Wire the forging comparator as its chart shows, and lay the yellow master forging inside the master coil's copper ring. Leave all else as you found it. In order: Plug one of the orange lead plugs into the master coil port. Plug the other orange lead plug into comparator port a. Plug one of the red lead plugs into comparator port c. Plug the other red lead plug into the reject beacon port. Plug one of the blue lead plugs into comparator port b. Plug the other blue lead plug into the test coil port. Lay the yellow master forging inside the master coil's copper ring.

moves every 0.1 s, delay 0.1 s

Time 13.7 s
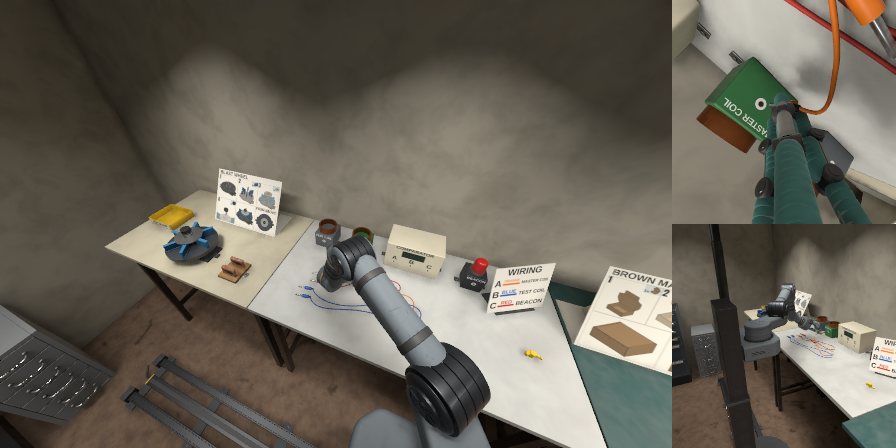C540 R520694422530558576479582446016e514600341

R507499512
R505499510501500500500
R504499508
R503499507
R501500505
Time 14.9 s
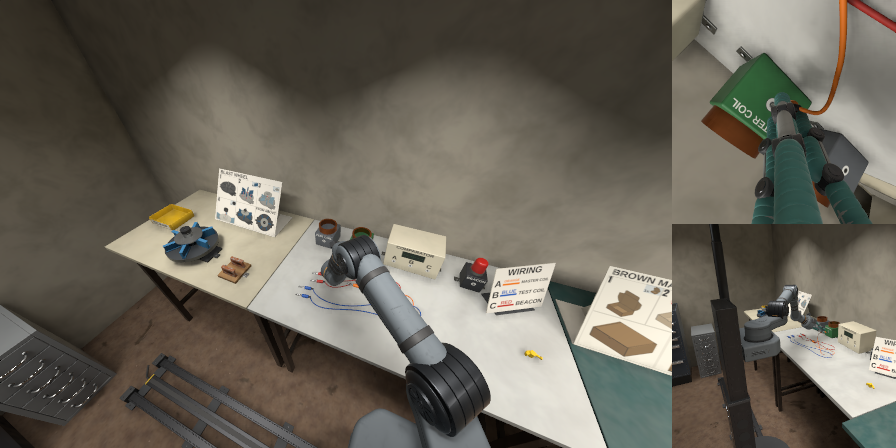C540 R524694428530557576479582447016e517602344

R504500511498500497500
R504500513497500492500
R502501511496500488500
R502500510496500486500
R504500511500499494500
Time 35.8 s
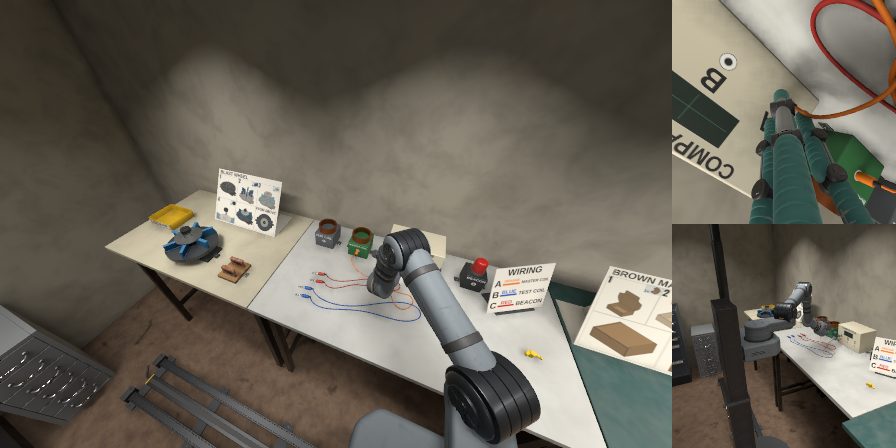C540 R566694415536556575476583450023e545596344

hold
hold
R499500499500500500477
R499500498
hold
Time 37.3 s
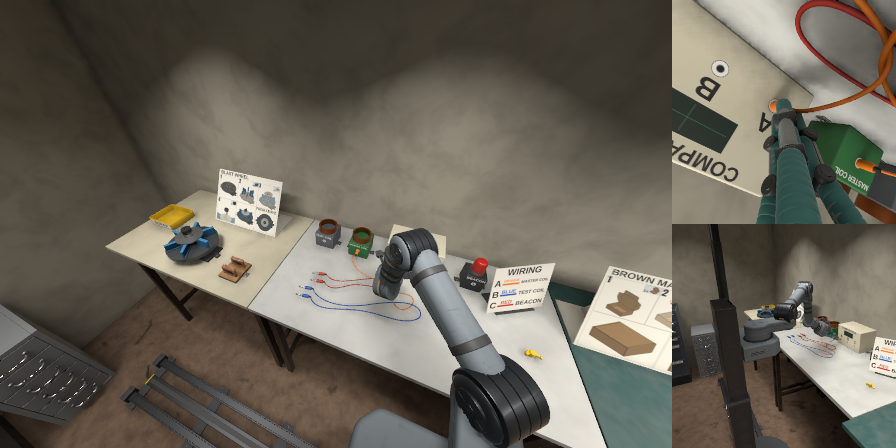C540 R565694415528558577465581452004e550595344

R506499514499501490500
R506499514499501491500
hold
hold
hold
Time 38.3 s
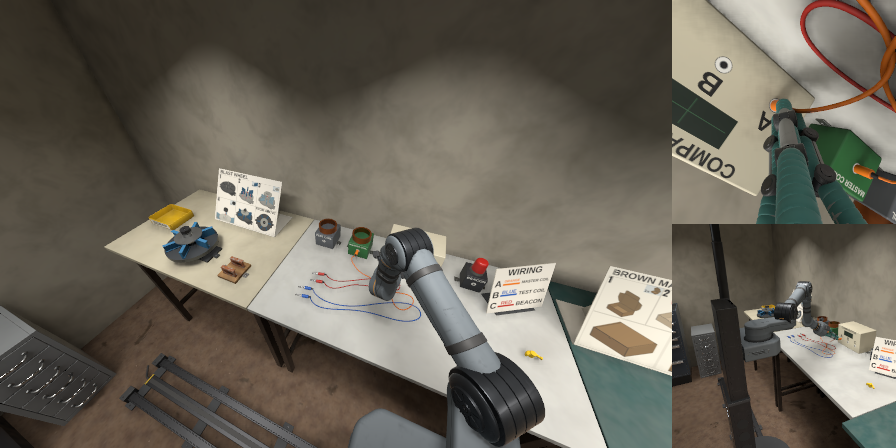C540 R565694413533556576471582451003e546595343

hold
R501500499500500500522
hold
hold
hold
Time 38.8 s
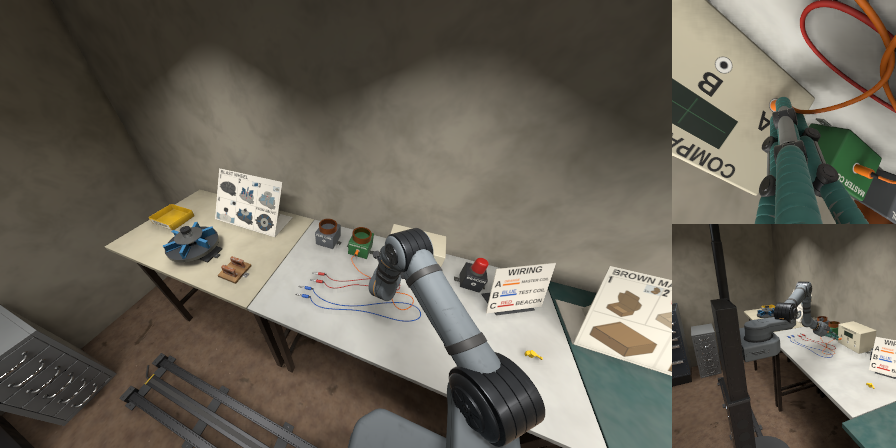C540 R565694413533556576471583451010e547596343

hold
hold
R498493495
R494482486
R490470477
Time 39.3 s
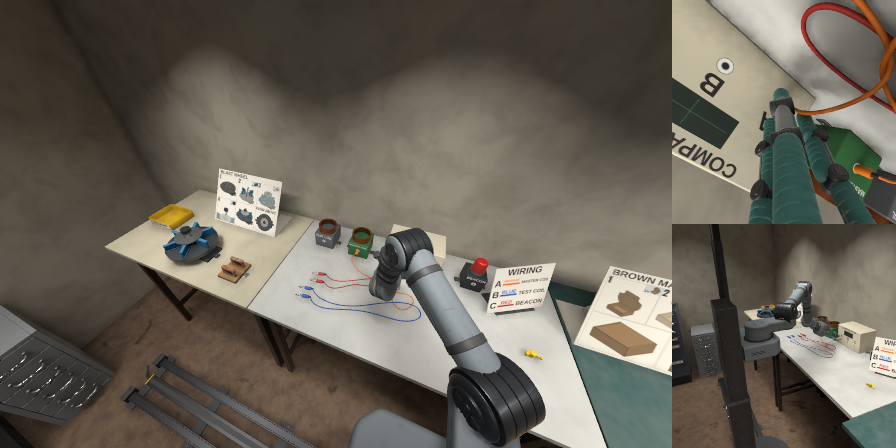C540 R565693412533556576471582451026e546595343

R488462472
R491468477
R496485489
hold
R501501501
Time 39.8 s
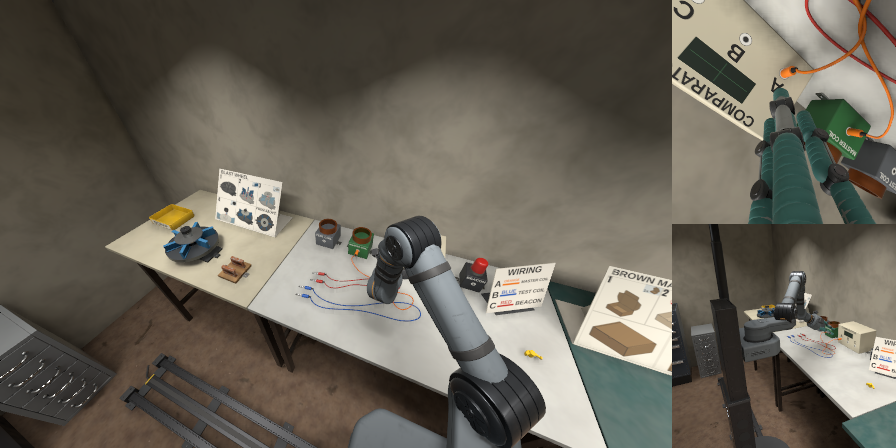C540 R561679402533556576471582451026e543580335

hold
B500503500
B500512500
B501524500
B501537500
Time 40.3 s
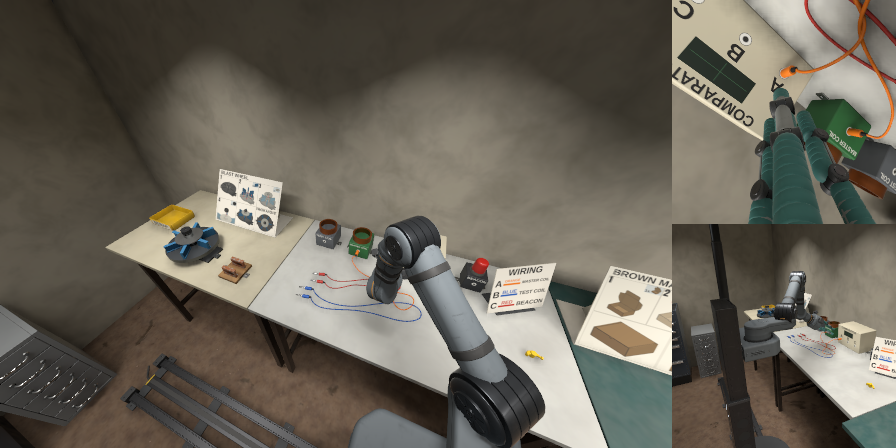C540 R560679402533556576471582451026e541580335

B500548501
B500556501
B500561500
B500564500
B501564500
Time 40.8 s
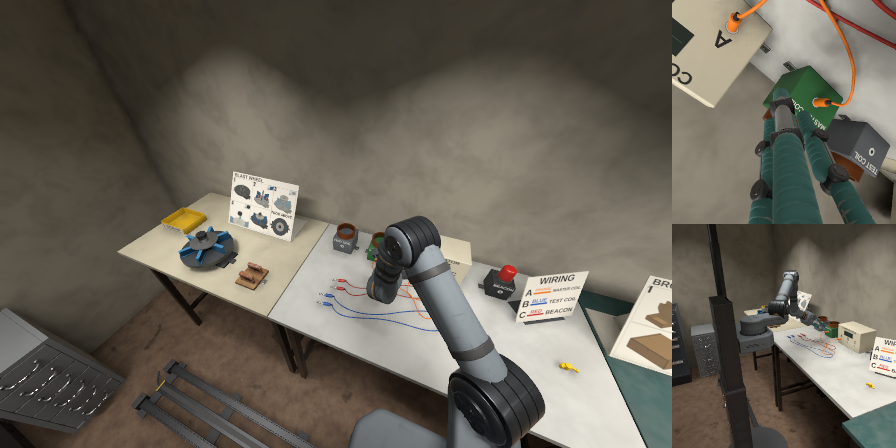C540 R561679402533556576471582451026e542580334

B501561501
B500555501
B500547500
B500536500
B500525500
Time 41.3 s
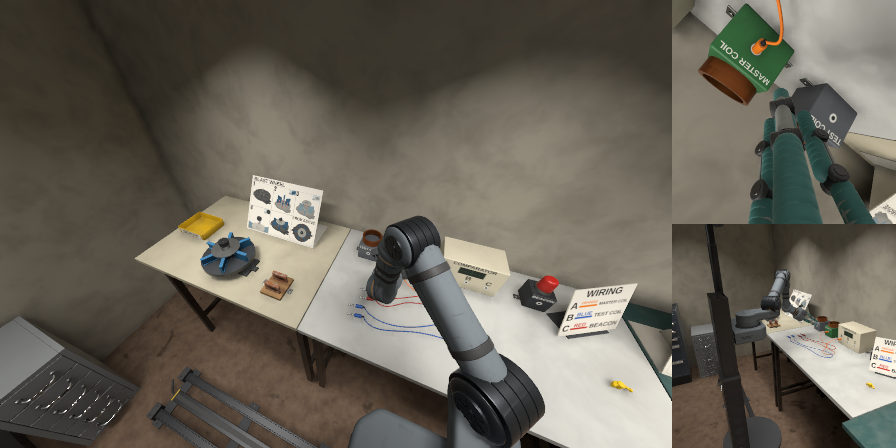C540 R561679402533556576472583451026e543580334

B500512500
hold
hold
hold
hold
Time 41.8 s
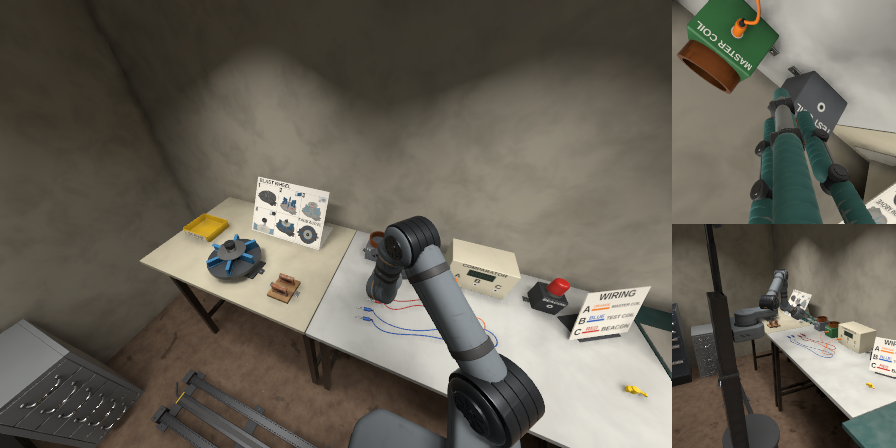C540 R561679402533556576471582451026e542580335

hold
hold
hold
R500502498500492500504
R499505497500485499500
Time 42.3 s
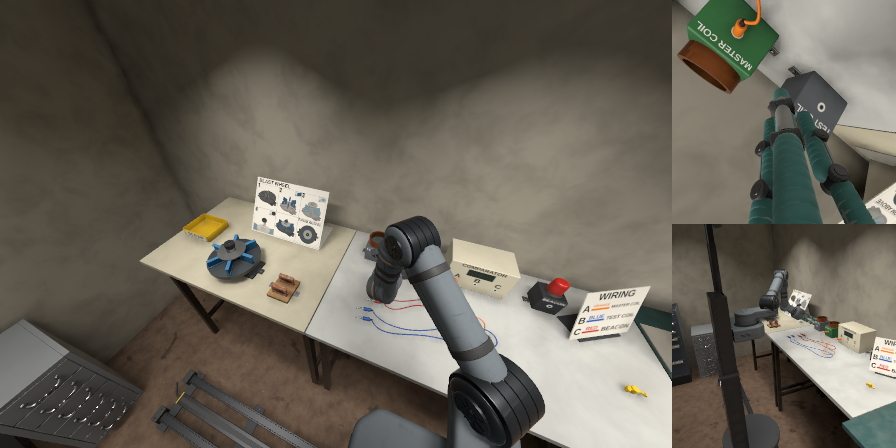C540 R561679402533556576471582451026e542580334

R501506495500482500500
R500506495500482500500
R499506494500482500500
R498506494500481500500
R499506494500481500500
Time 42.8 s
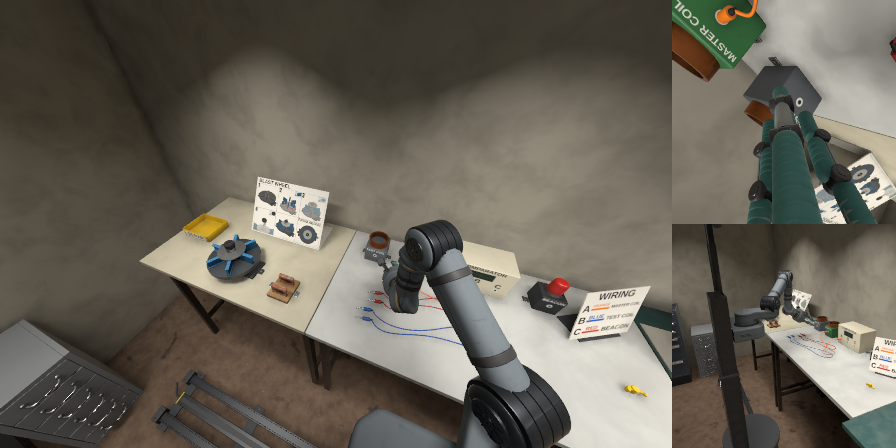C540 R560681399510555583489583446030e555582334

R499505494500481500500
R499506494499481500500
R499506494499481500500
R499505494500481500500
R500505494500481500500
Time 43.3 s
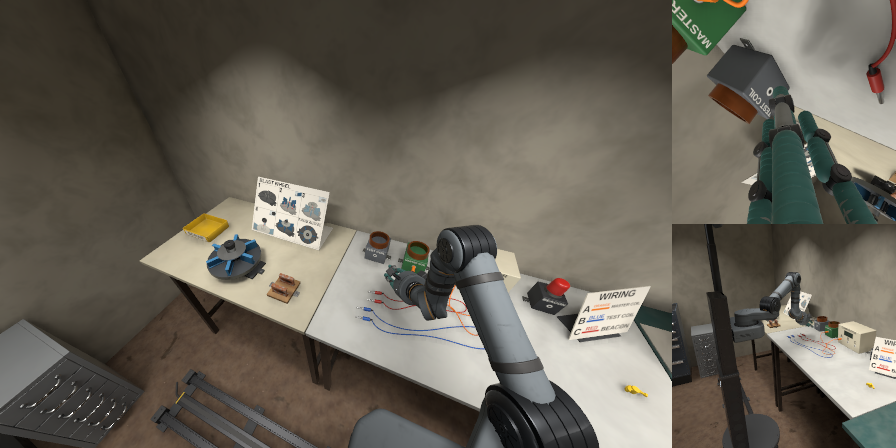C540 R560684396482556581509583445030e574584334

R500505494500481500500
R500505494500481500500
R500505494500481500500
R500505493500481500500
R501506493500482500500
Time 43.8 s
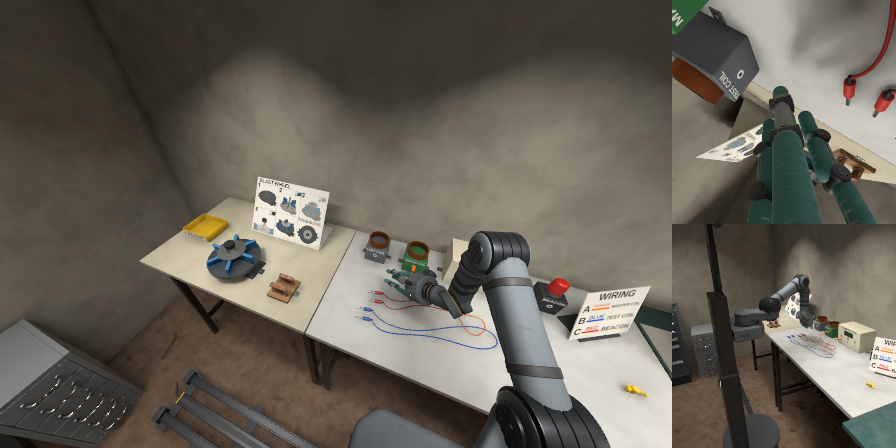C540 R559687393456556571527583452030e591588333

R501506494500482500500
R500505494500482499500
R500505493500482499500
R499505492500481500500
R500505493500481500500
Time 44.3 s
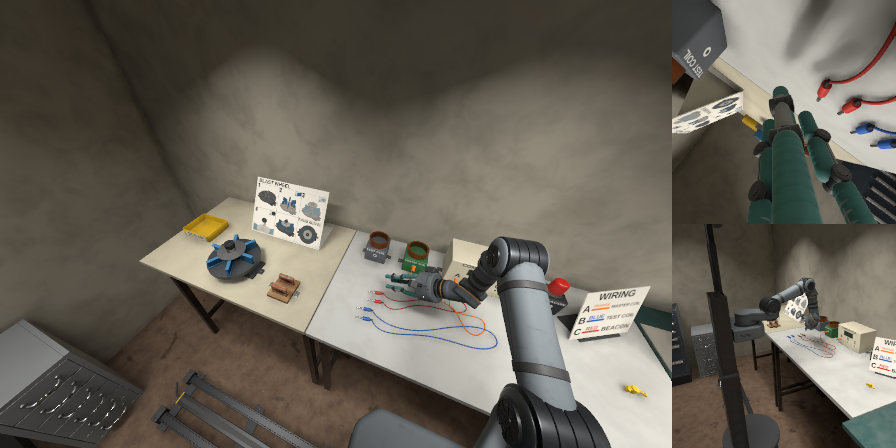C540 R559690390436556553543583464030e602593333

R501506493500482499500
R500506493500482499500
R500505493500482499500
R500505493500483499500
R500504495500490499500
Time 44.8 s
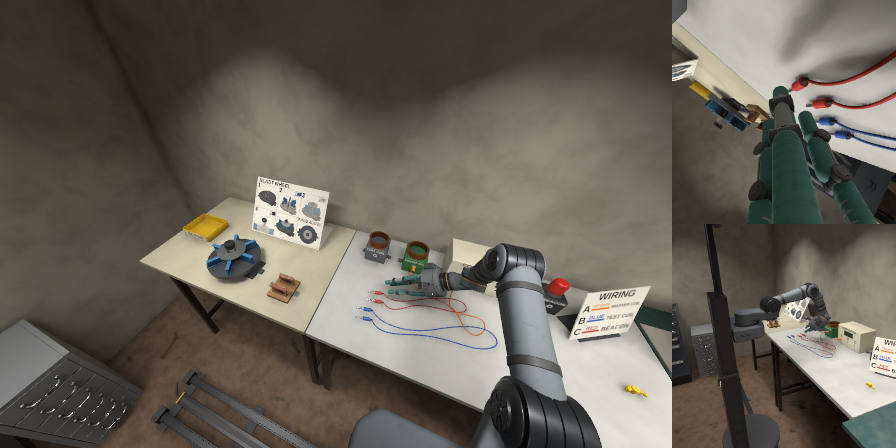C540 R559693386423557528553582481030e607601336

hold
R500500499500500500500
hold
hold
R500500501
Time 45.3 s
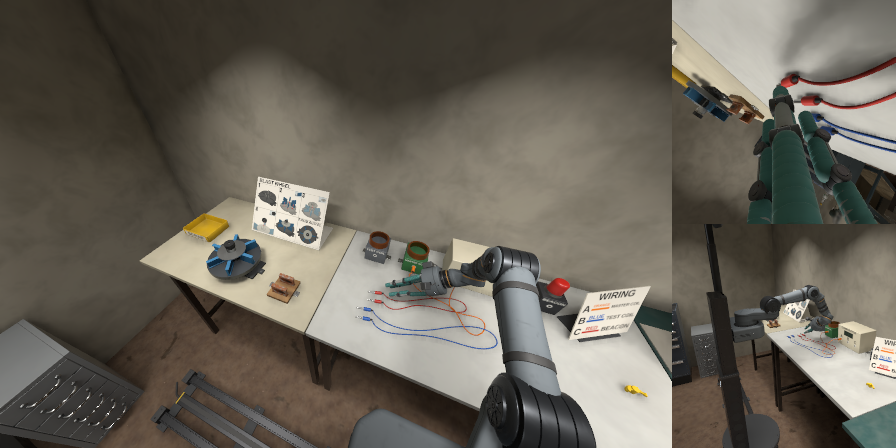C540 R559694385421557521555582486030e607604337

hold
R495504502500498500500
R488512505500493500500
R483517507500490500500
R484518507500492500500
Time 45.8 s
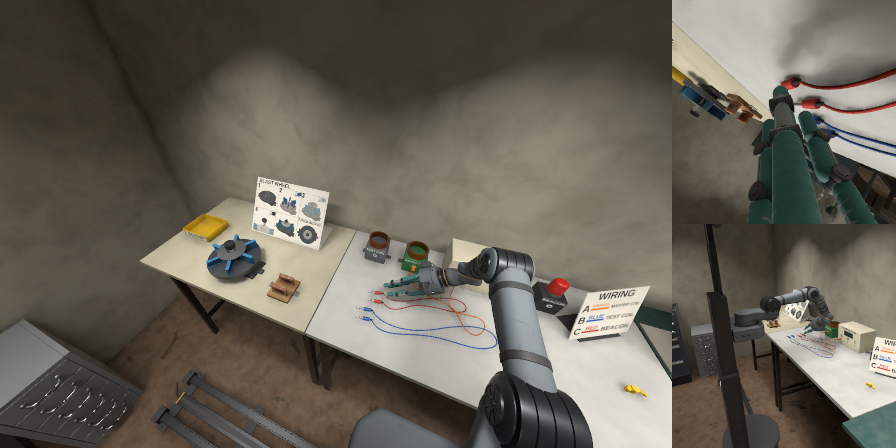C540 R557696386420557517556582488030e605608339

R488515504500495500500
R494512501
R497509501
hold
hold
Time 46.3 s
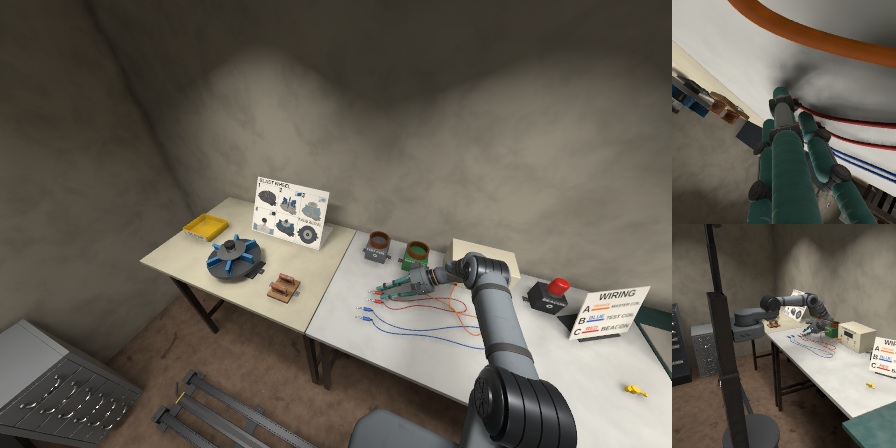C540 R552703388418557510556582493029e601618342

R499502501500500499470
R499501501
hold
R499501500
R500501500
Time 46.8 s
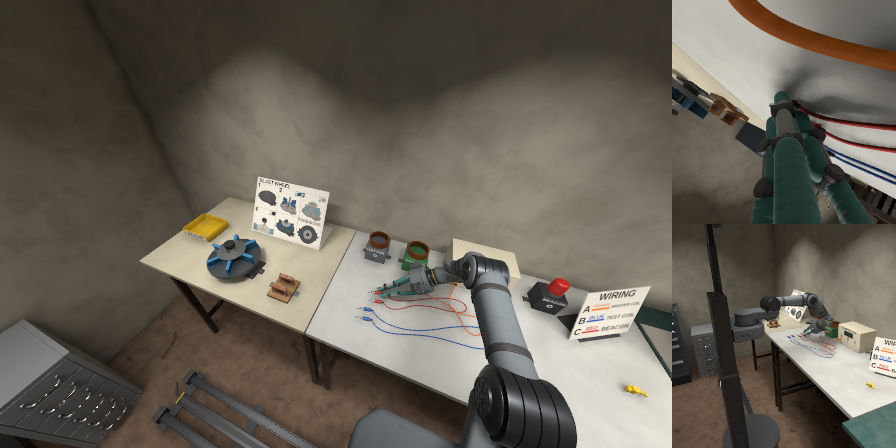C540 R551703388419558510557582493018e600618342

hold
hold
hold
R500482501500505500500
R503465501500511500500
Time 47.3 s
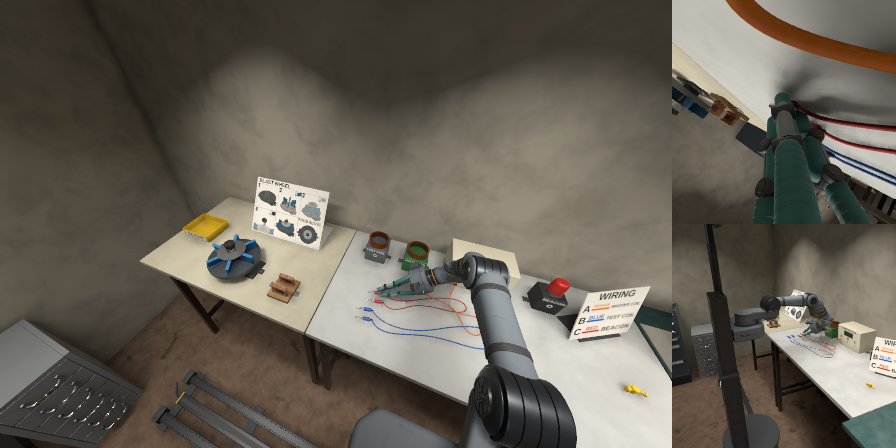C540 R551704388419557510557582493016e600618342

R513463498500515500500
R522472494500516501500
R532484493500517501500
R538493492500518501500
R541498491500518501500
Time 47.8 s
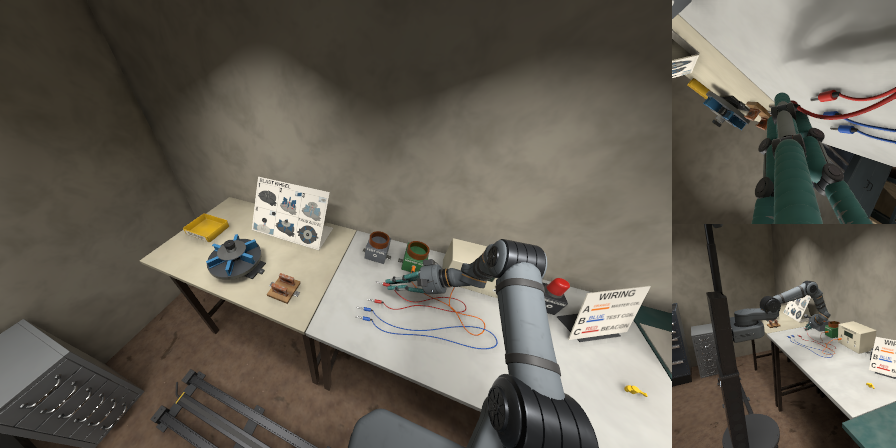C540 R560689386425558532553582478016e607596334

R542499490499517500500e524491477
R542499490499517500500
R542499490500518500500
R542500490500518500500
R541500490500518500500
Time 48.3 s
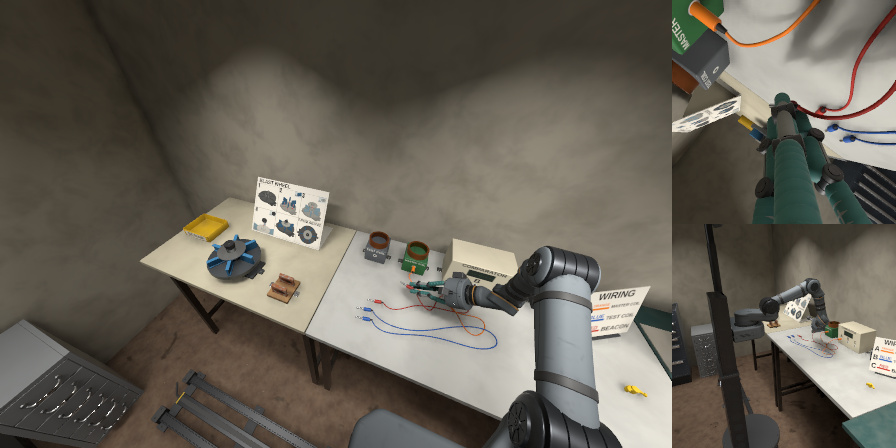C540 R583688381439557555542582462016e619591323

R542499490500518500500
R543499489500518500500
R542499488500518500500
R542499488500518500500
R541499489500518500500
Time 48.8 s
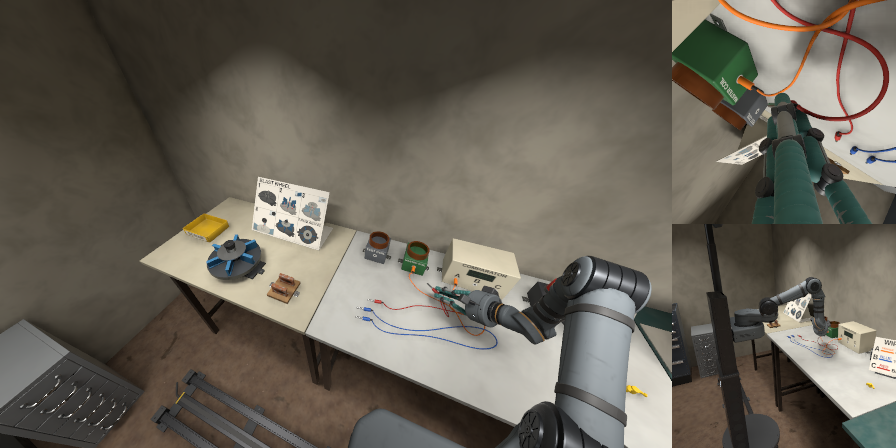C540 R606688375461557573527582450015e629588313

R542499488499518500500
R542500487499518500500
R542500487500518499500
R542500487500519499500
R542499487500519500500
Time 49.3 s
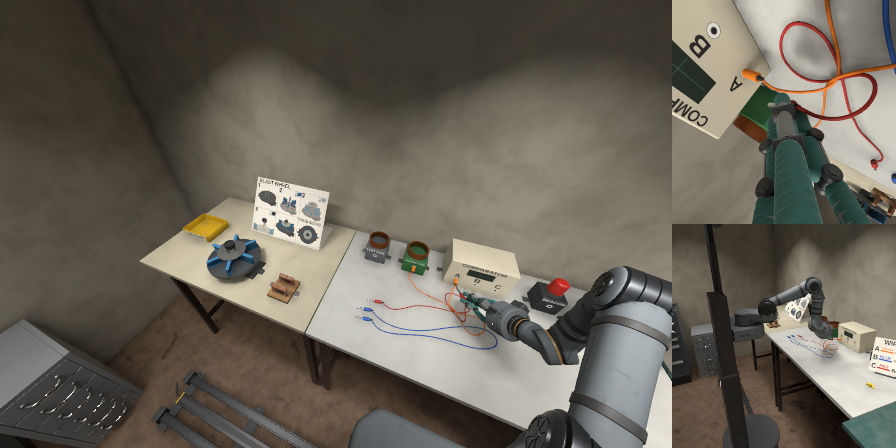C540 R629687369488557581509582443015e636587305

R542499487500518500500
R541500488500518499500
R538505492500519499500
R533510498500518500500
R523516508500517500500
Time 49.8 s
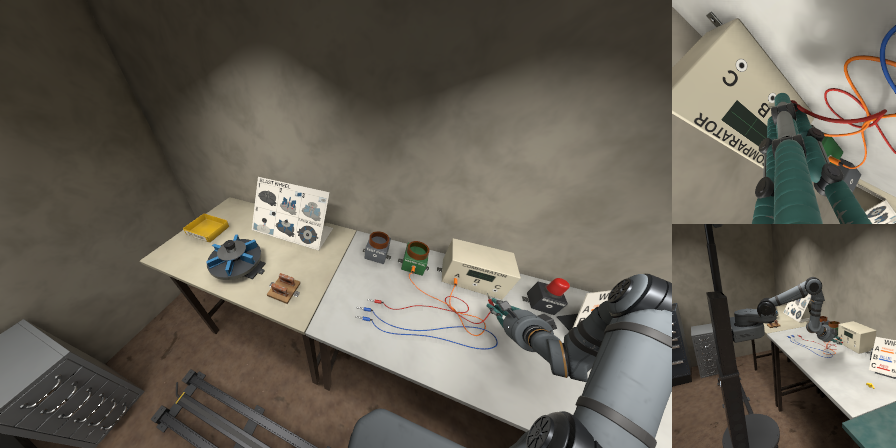C540 R651688363516557581489582444015e639587302

R514519515500515500500
R506514512499509499500
hold
hold
hold
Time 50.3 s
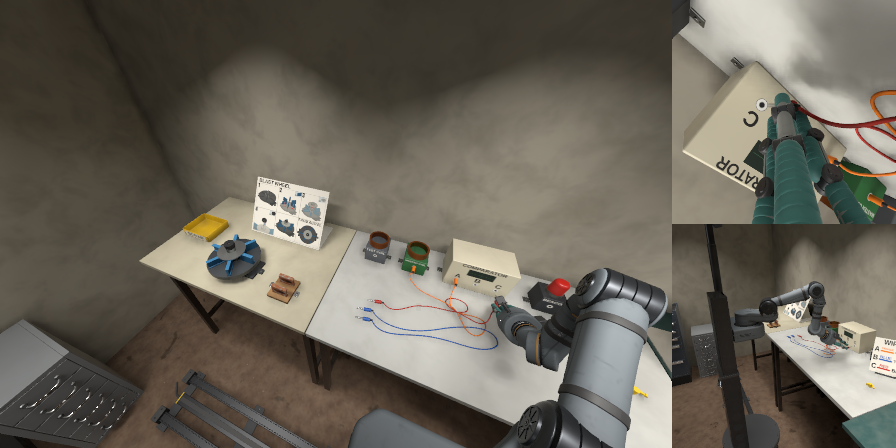C540 R659695366532557575478582447015e636593310

R500500502
R503500507
R506499511500499500500
R507499511
R505499510500499500500
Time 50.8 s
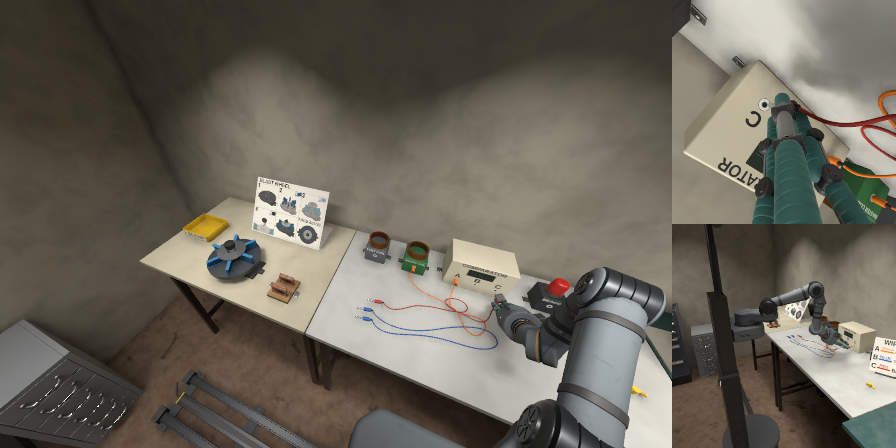C540 R660694369531557576478582447015e636593311

R503500509
R503500507
R502499504
hold
R500500500
